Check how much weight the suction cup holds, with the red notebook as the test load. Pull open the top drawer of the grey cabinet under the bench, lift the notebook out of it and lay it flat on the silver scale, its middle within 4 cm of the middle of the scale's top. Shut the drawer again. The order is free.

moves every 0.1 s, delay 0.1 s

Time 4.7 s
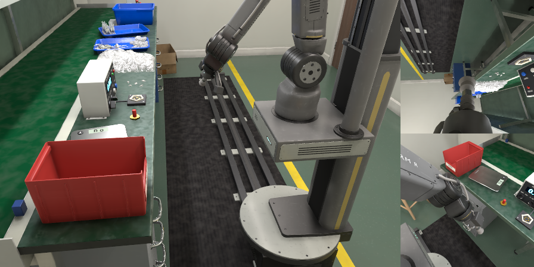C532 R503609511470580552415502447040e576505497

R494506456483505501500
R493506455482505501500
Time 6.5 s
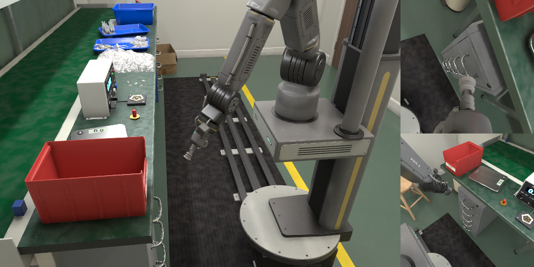C532 R493634431446578468416447511040e557518462

R498536486493510515500
R499538490494511516500
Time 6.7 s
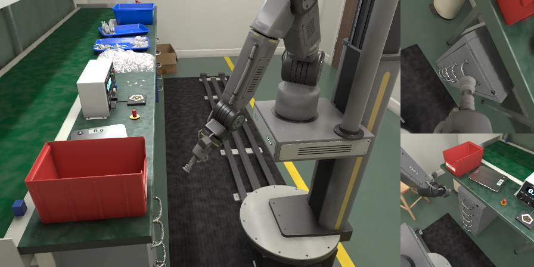C532 R492641427437570467423440520040e557526450

R499538493496511516500
R499539494497510516500
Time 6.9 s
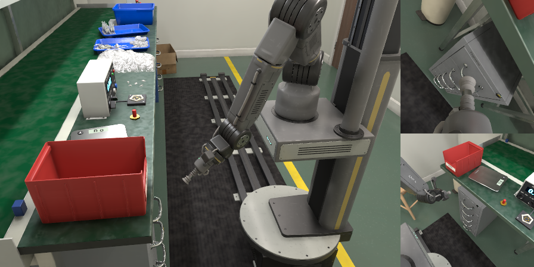C532 R492649424427561469432433529040e559538438

R500539494496510516500
R498539493496510516500
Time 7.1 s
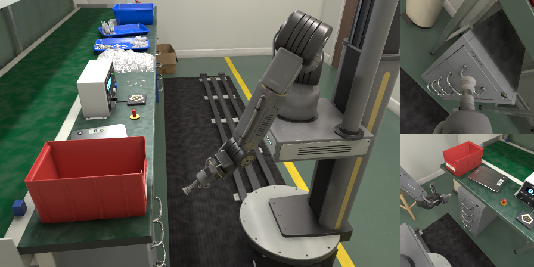C532 R491658423418551474443426536040e561550428

R494539493496510515500
R487537494496509516500
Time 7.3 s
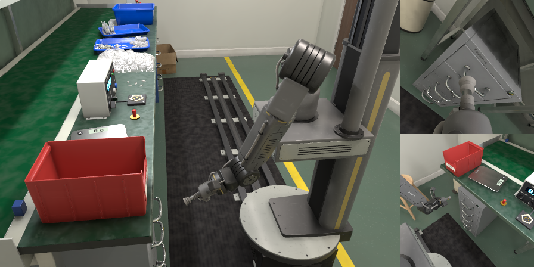C532 R491666421411540479455421542040e563564422

R479533493497507516500
R471527494497504515500
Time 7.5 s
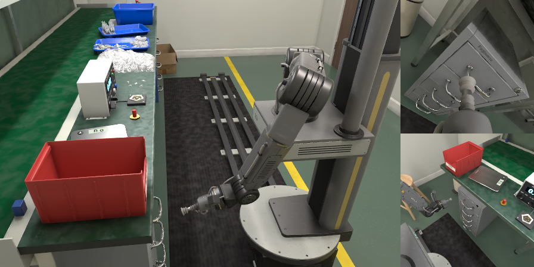C532 R488674420405528485468418548040e563578419

R467521495498502513500
R469515496499501511500e482538510
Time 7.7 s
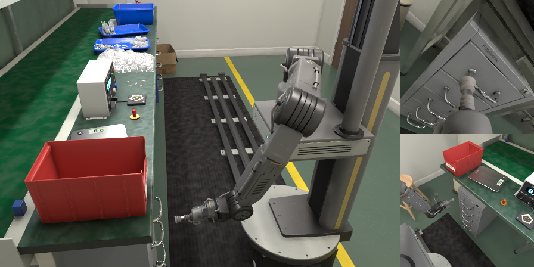C532 R482681418402516488480416551040e561591419

R472510497499500509500e480528512
R477506498499500506500e484521510
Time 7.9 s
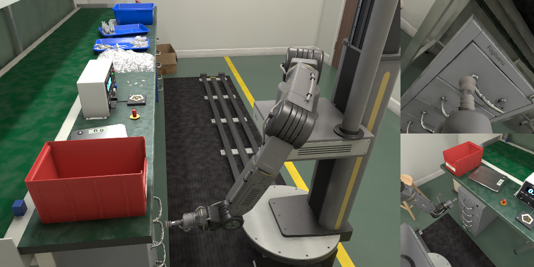C532 R475684417401508489488415552040e557599421

R483505498499500504500
R491502498500499503500
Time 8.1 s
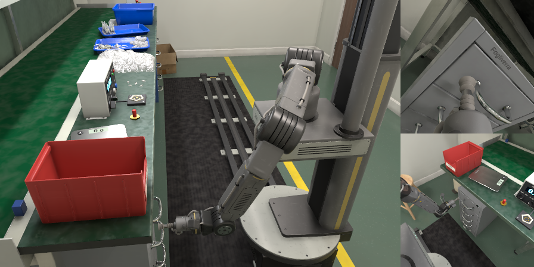C532 R470686417401503489492415552040e553604424

R497501500
hold
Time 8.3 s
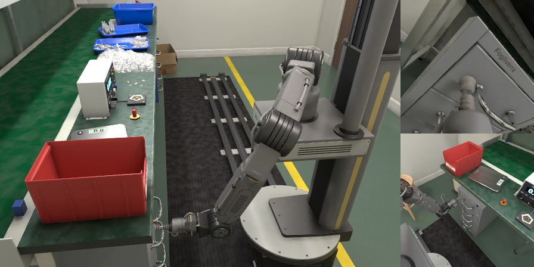C532 R467686416401500489494415552040e552607425

hold
R500500500500500500460
R498500500
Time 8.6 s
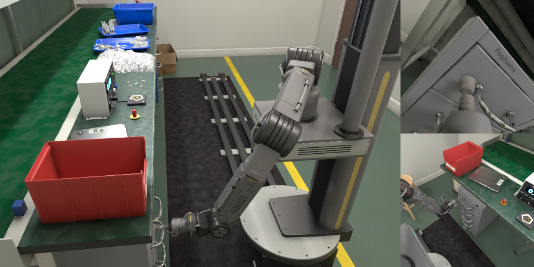C532 R467687416401500488494415552040e552607425

R496500500
R494500501
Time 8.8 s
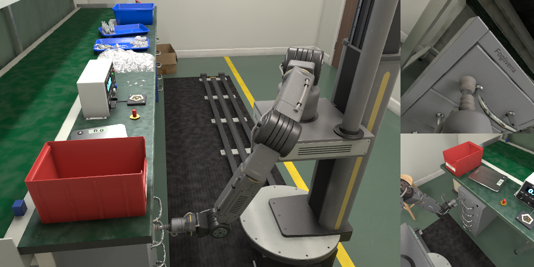C532 R467686416401500488494415552040e552607425

R494500501
R494500501
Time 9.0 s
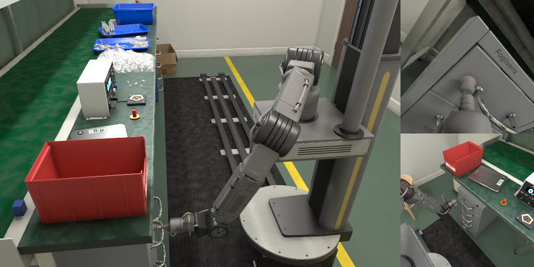C532 R466686417401500488494415552000e551607425

R494500500
R494500500
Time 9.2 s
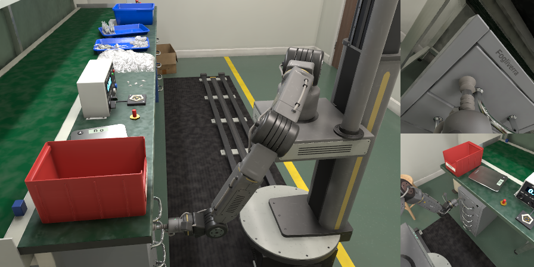C532 R465686417401500488494415552000e551608426

R495500500
R495500500
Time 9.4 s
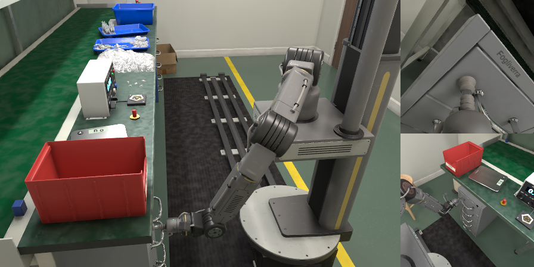C532 R463686417401500488494415552000e550608426

R501500500
hold
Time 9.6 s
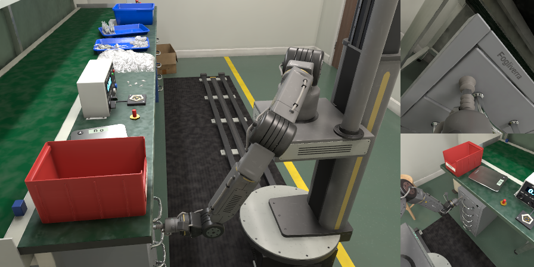C532 R462686417401500488494415552000e550608427

hold
hold
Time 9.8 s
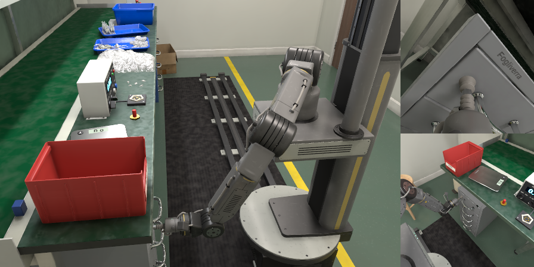C532 R462686417401500488494415552000e550608427

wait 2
R506501500
R513501501
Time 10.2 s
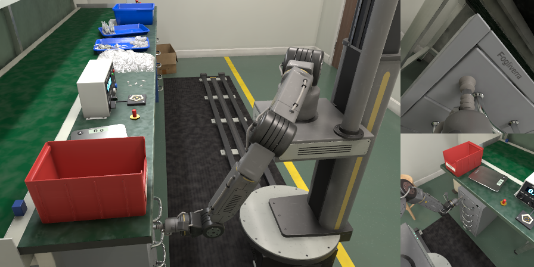C532 R462686417401500488494415552000e550608426

R520501502
R526501503
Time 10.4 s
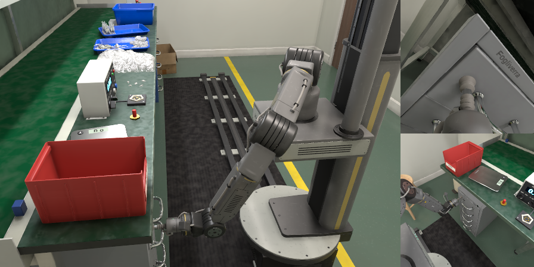C532 R464686417401500488494415552000e551607426

R532501504
R536501504
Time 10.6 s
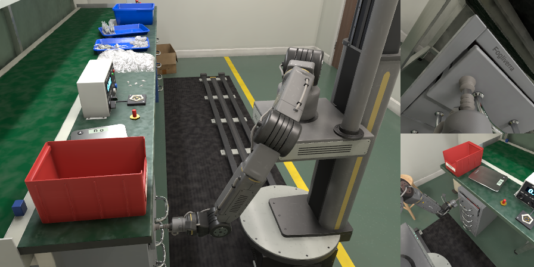C532 R469686417401500488494415552000e553606424

R541501504
R546501505
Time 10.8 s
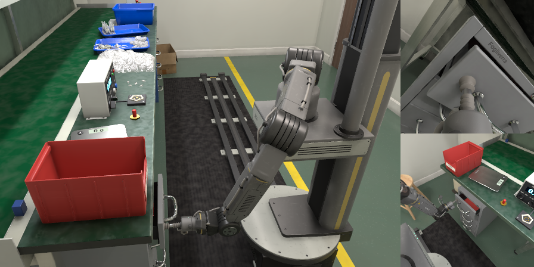C532 R477686418401500488494415552000e557605423

R549501505
R549501505
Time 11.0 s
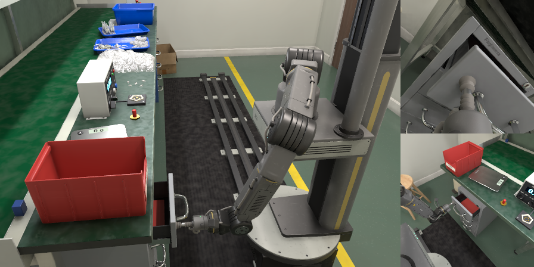C532 R487686419401500488494415552000e561603421

R550501505
R549501505e526496494
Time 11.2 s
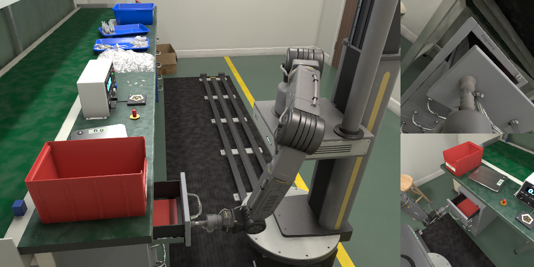C532 R497686421401500488494415552000e566602419

R548500505e526497495
R545500505e522499497
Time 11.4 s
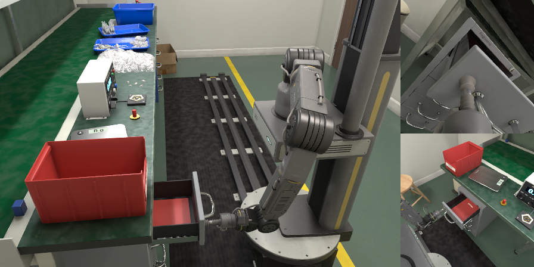C532 R508686422401500488494415552000e572601418

R541500504500500500500e519499498
R537500504e519498498
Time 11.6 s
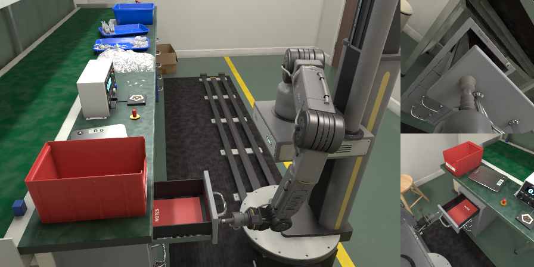C532 R518686423401500488494415552000e577600417

R533500503e515500499
R529500503e513499499
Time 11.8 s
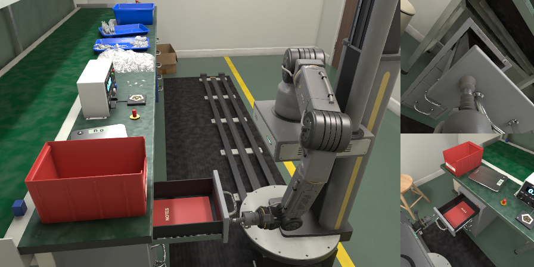C532 R526686424401500488494415552000e581600417

R524500502
R520500502
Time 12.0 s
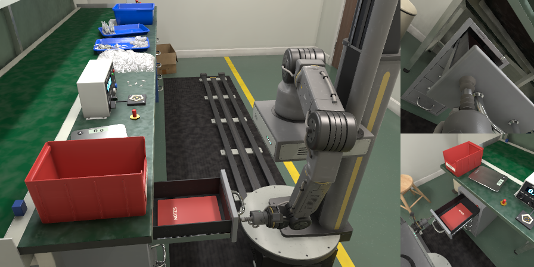C532 R532686425401500488494415552000e583600416

R516500501
R512500501
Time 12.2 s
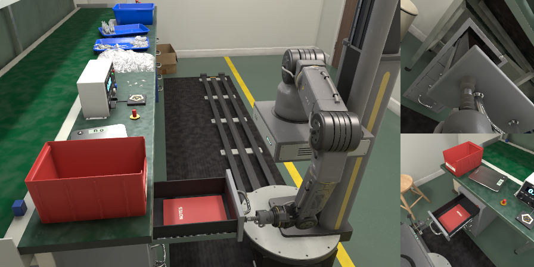C532 R536686425401500488494415552000e585600416

R507500500
hold
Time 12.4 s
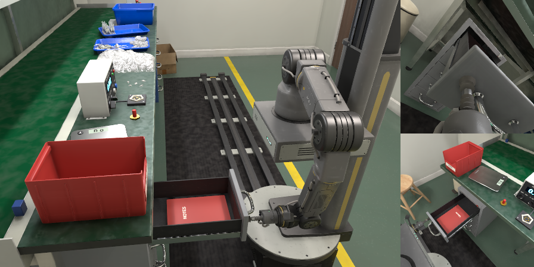C532 R539686426401500488494415552000e587600416

hold
R501500500500500500530
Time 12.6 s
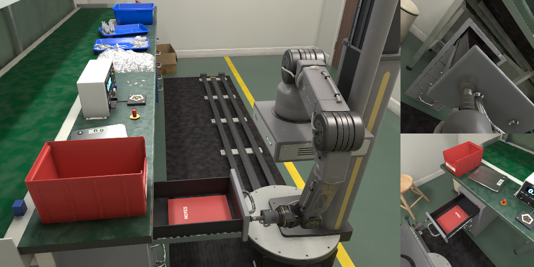C532 R539686426401500488494415552000e587600416

hold
hold
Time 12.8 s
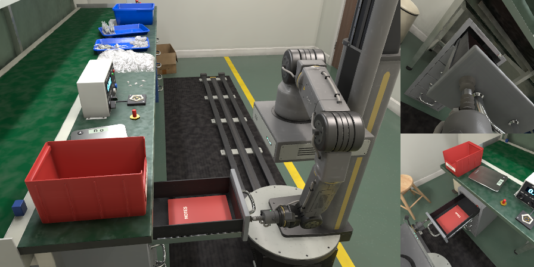C532 R540686426401500488494415552000e587600416

hold
hold
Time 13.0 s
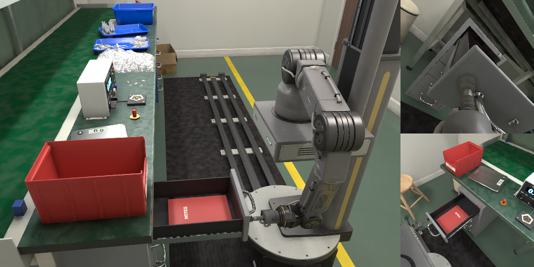C532 R540686426401500488494415552040e587600416

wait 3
R500500500
R505500500
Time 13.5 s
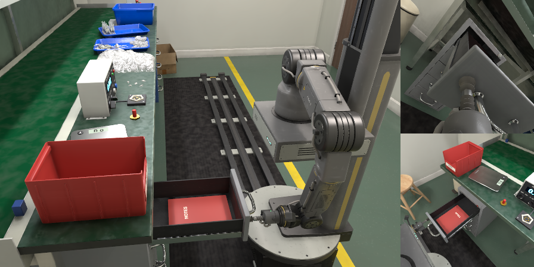C532 R540686426401500488494415552040e587600416

R511499501500500499500
R515494500499500496500
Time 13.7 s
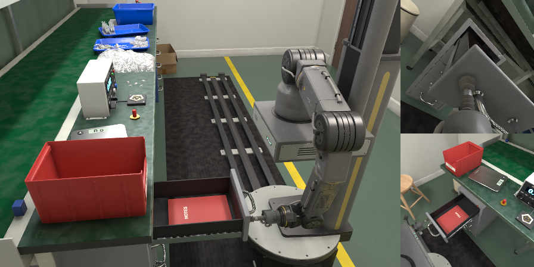C532 R541686426401500488494415552040e587600416

R515487499499500493500
R510478497499501489500
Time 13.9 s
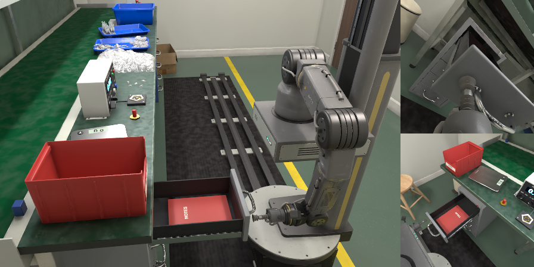C532 R545684426401504488490416553040e588598416

R504471495498501485500
R501468495497501483500
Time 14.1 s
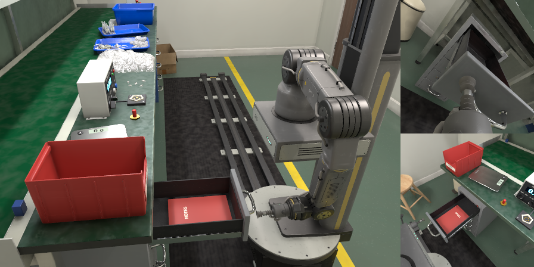C532 R547679425402514489483418554040e587590415

R500468495498501482500
R495471496498502482500
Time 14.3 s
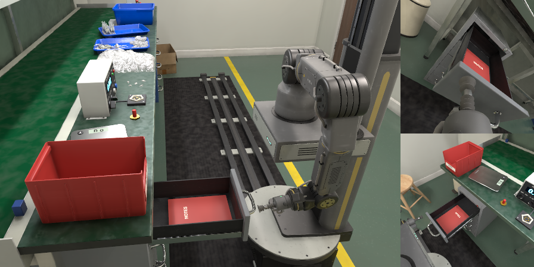C532 R547672424404527489472422556040e584576416

R491475498497502483500
R485481502496503483500
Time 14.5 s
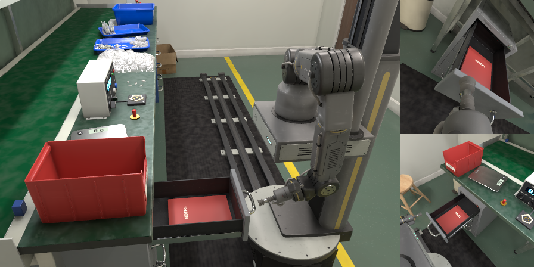C532 R545666423409539490462427558040e579563420

R481487504496503482500
R477492506496504482500
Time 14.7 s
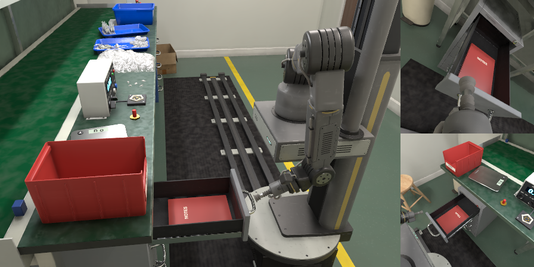C532 R542662424414551490455435561040e573552424

R476494507497504482500
R475495507497504483500
